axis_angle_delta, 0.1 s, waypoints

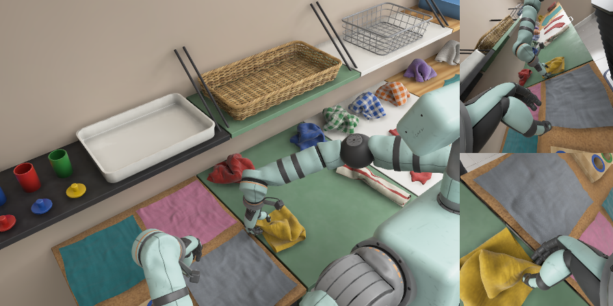R 491 71 42, 0 -62 -79, 5 79 -61, 29, tips 12 19 104, 17 60 105, 3 60 105. L 392 374 215, 0 0 -100, -57 82 0, 32, tips 13 -17 105, 18 -62 105, 3 -62 105. Base. Camera -130 598 1028, 64 -42 -65, -58 -81 -4

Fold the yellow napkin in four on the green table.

right position: 0.0 0.1 3.1; rotation: 0.95 -0.11 -0.30 8.1; gripper: 3.0; thumb: 0.0 -0.1 0.0; index: 0.0 0.1 0.0; middle: 0.0 0.0 0.0
left position: 0.0 -0.1 0.0; rotation: 0.80 0.47 0.37 0.2; gripper: 3.1; thumb: 0.0 0.0 0.0; index: 0.0 0.0 0.0; middle: 0.0 0.1 0.0
base: 0.0 0.0 0.0
